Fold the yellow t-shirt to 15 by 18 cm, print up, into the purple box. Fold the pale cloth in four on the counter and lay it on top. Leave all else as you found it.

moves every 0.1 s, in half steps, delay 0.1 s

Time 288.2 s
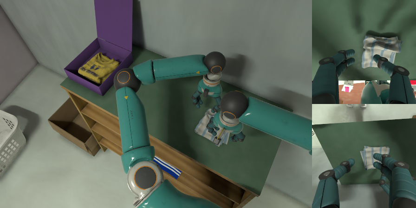C556 R551695340507599513416499554044t500469646i512530647m488530647e612644291 L539712381499600492584497446044t500531646i512471647m488470647e466664379

R546490456498500504500 L498506486504500499500e495492497
R546492458497500503500 L498506486504500499500
R543492458497500503500 L498506486504500499500
R540496461498500504500e542500460 L497508487
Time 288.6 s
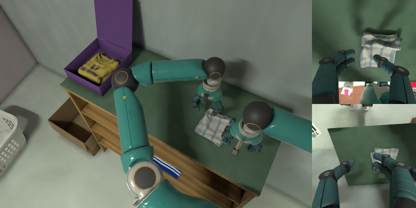C556 R560693331504599512415497553044t500469646i512530647m488530647e620644285 L539713378500600496584498446044t500531646i512471647m488470647e465663378

R540496466498500504500 L497508487503500500500
R537496469 L497508487504500499500
R532498473498500501500 L498506488
R527498477498500501500 L498506491503500500500
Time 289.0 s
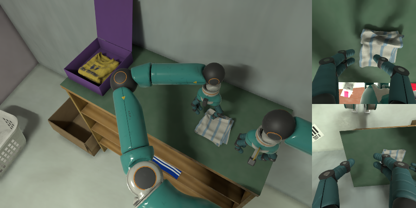C556 R568692324502599511416495553044t500469646i512530647m488530647e629645276 L538715375500600499584499446044t500531646i512471647m488470647e464663378

R521500482498500501500 L498506494
R512500490
hold
R500500500 L500500500
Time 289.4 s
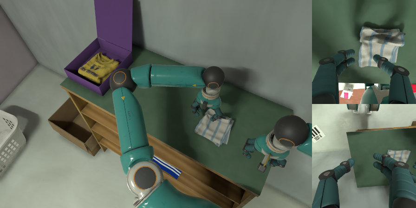C556 R573692320501599511416495553044t500469646i512530647m488530647e633646272 L538716374500600500584500446044t500531646i512471647m488470647e464664378

hold
hold
L500504500
L500510500
L499516498
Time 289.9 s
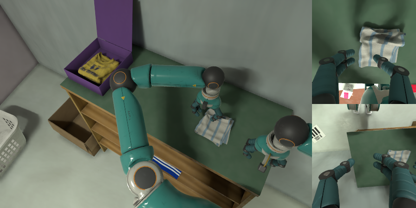C556 R573692320501599511416495553044t500469646i512530647m488530647e633646272 L538716374500600500584500446044t500531646i512471647m488470647e464664378

L500520497501498502500
L502522499
L500522500
L500522500501500502500
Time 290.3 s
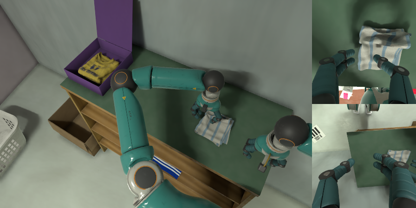C556 R573692320501599511416495553044t500469646i512530647m488530647e633646272 L538720373499600500585501447044t500531646i512471647m488470647e464665378

L500520500
L500518500
L500514500
hold
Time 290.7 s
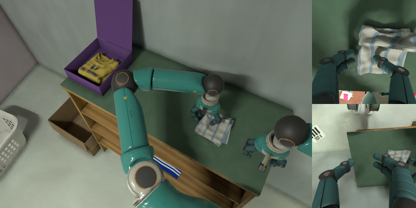C556 R573692320501599511416495553044t500469646i512530647m488530647e633646272 L538725373499600501585502447044t500531646i512471647m488470647e465667379

hold
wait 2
L500502500
L500504500
L500506500
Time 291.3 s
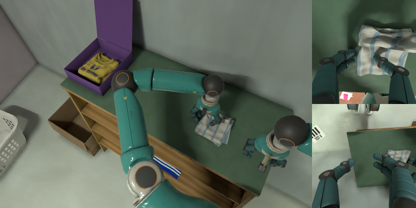C556 R573692320501599511416495553044t500469646i512530647m488530647e633646272 L538725373499600501585502447044t500531646i512471647m488470647e465667379

L500506500
hold
L500504500
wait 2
L498504501
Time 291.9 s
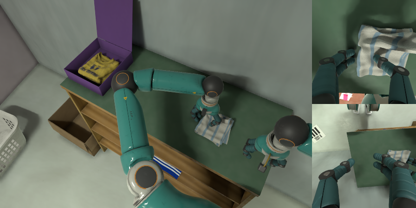C556 R573692320501599511416495553044t500469646i512530647m488530647e633646272 L538726373499600501585501447043t500531645i512471647m488470647e465667379

L498504501501500502500
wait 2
L500504500t500498500i500502500m500502500
L502504499t500492499i500506499m500506499
L503504497500500500500t500498500i500501500m500502500
Lt500489497i500508498m500509498
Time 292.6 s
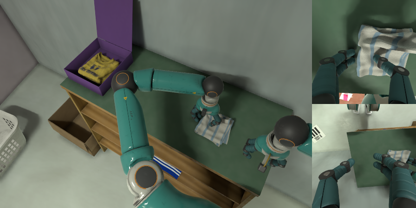C556 R573692320501599511416495553044t500469646i512530647m488530647e633646272 L538726373499600501584501447037t500528645i512474646m488473646e465667379

L502504499t500498500i500502500m500502500
L502504499500500500500t500491498i500507499m500507499
L503502497t500482494i500514496m500514496
L504502499499500498500t500473488i500522492m500522492
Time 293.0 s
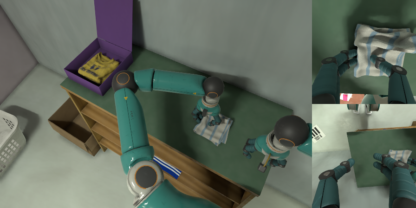C556 R573692320501599511416495553044t500469646i512530647m488530647e633646272 L539726373500600501584501446024t500520643i512479645m488479646e465668379

L504502499t500477490i500520493m500520493
Lt500489496i500511497m500511497
L503502497t500498501i500505500m500505500
L503504497t500502503i500502501m500502501
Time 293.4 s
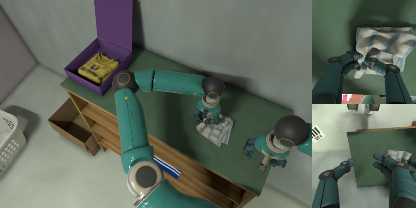C556 R573692320501599511416495553044t500469646i512530647m488530647e633646272 L539727372500600500585500447000t500504638i512491642m488492642e465668379

L502504499499500498500t500503503i500500501m500500501
Lt500505503i500499501m500499501
Lt500505504i500498502m500498502
Lt500505504m500497502
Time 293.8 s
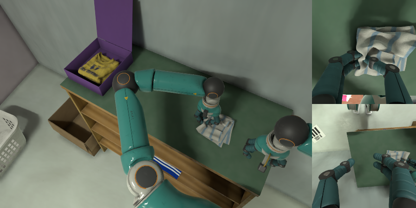C556 R573692320501599511416495553044t500469646i512530647m488530647e633646272 L540727372501600500584499447000t500507641i512491644m488492644e465668379

Lt500505503i500497502
Li500498501
L500506500
Lt500502501i500501500m500500501
L500504500t500498500i500503499m500503499
Lt500496499i500505499m500505499
L500502500
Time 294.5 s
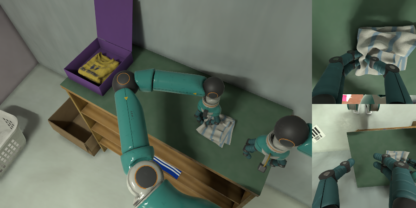C556 R573692320501599511416495553044t500469646i512530647m488530647e633646272 L540727372501600500585499447000t500507642i512491645m488492645e465668379

Lt500491496i500508497m500508497
L498504501t500489495i500510496m500510496
Lt500482489i500516492m500516492
Lt500479488i500518491m500518491
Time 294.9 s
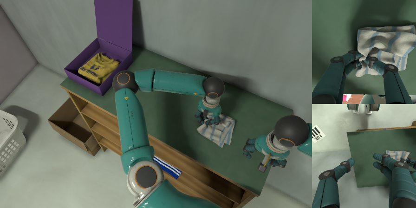C556 R573692320501599511416495553044t500469646i512530647m488530647e633646272 L540727372501600500584499447000t500506642i512493645m488493645e465668379

L500502500i500518491
Lt500479488
L500504500i500519490
Lt500479487m500518490
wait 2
L500498500499500498500
L498494501
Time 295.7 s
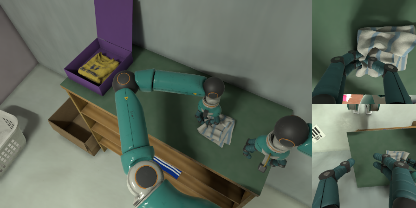C556 R573692320501599511416495553044t500469646i512530647m488530647e633646272 L540727372501600500585499447000t500504642i512493645m488494645e466668379

L498490501497500497500
L501488502496500495500
L503488500495500494500
L503492497495500494500
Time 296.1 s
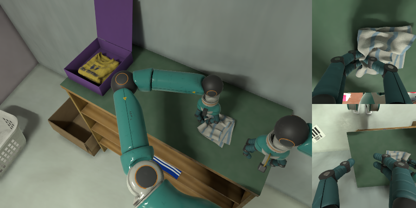C556 R573692320501599511416495553044t500469646i512530647m488530647e633646272 L540725372503600498584496447000t500504642i512493645m488494645e464668379

L506496495495500494500
L509500495496500493500
L509502495495500491500
L507502496495500491500
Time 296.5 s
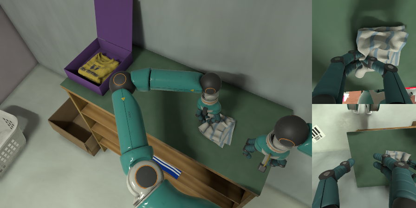C556 R573692320501599511416495553044t500469646i512530647m488530647e633646272 L542724371509599494584489447000t500504642i512493645m488494645e462668379

L505504496495500494500
L503508497496500495500
L500510500497500497500
L500510500
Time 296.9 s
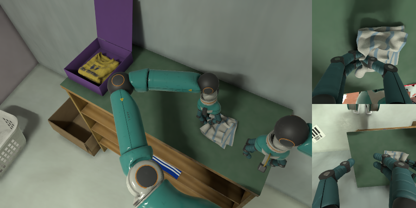C556 R573692320501599511416495553044t500469646i512530647m488530647e633646272 L542725370513599491584484447000t500504642i512493645m488494645e461669378

L500506500499500498500
hold
hold
hold
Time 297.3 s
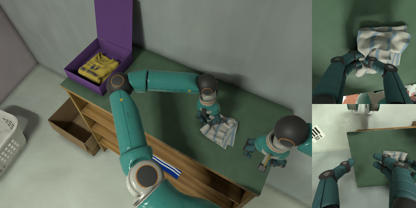C556 R573692320501599511416495553044t500469646i512530647m488530647e633646272 L543726370514598490583483447000t500504642i512493645m488494645e460669378

L500502500
hold
L500502500
hold
L500502500
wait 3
L503500497t500482489i500517492m500516492
L509498495502500499500t500492496i500508496m500508496
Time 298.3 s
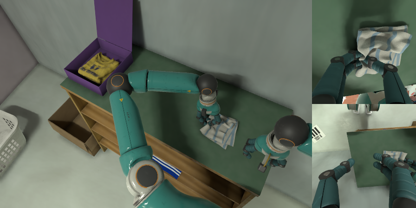C556 R573692320501599511416495553044t500469646i512530647m488530647e633646272 L542727370514598490583483448000t500504642i512493645m488494645e460669378

L510496494t500507502i500496501m500495501
L509496495t500512504i500492502m500491502
L506498498501500502500t500516504i500488502m500487502
L506500498503500503500t500511502i500491501m500491501
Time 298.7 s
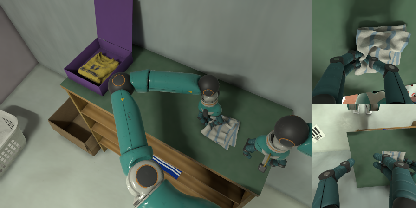C556 R573692320501599511416495553044t500469646i512530647m488530647e633646272 L544726369515598491583483447002t500509643i512490646m488490645e462669379

L505500496504500505500t500507500i500492500m500493500
L505502496504500507500t500503500m500494501
L506502495502500506500t500504500i500492500m500492501
L506502495504500505500i500493500m500493500
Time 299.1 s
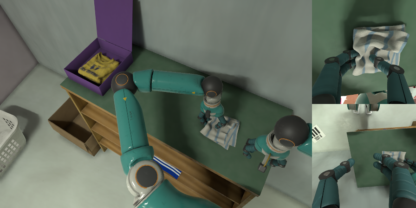C556 R573692320501599511416495553044t500469646i512530647m488530647e633646272 L545726369511599493584487447023t500521645i512481646m488481646e465669379

L505502496504500505500t500505500i500494500m500491500
L505502496m500491501
L506500498500500503500t500505500i500494501m500490501
L505500496501500502500i500495501m500491501
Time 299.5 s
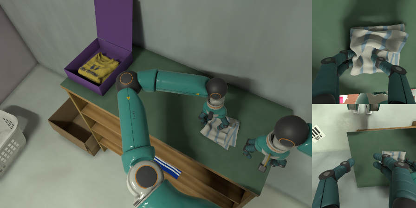C556 R573692320501599511416495553044t500469646i512530647m488530647e633646272 L547726368508600495584491447036t500526646i512474646m488474646e469669380

L503502497501500502500i500498501
L502502499
Lm500497501
Li500501500m500499501
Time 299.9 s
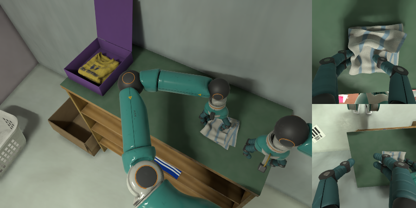C556 R573692320501599511416495553044t500469646i512530647m488530647e633646272 L547726367507600496584492447043t500529646i512471647m488468647e470669380

Lm500500501
Lm500501500
Lm500502500
L500504500503500503500
L502504499506500510500m500502500
L502504499509500516500m500502500
L502502499510500515500m500502500
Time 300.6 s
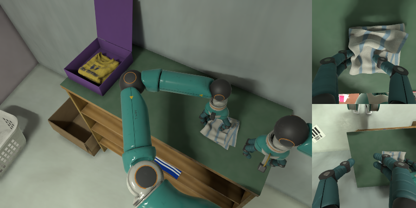C556 R573692320501599511416495553044t500469646i512530647m488530647e633646272 L547726367503600498584496447042t500529646i512472647m488469647e472668381

L500502500506500510500m500502500
L498504501502500506500
L498506501
hold
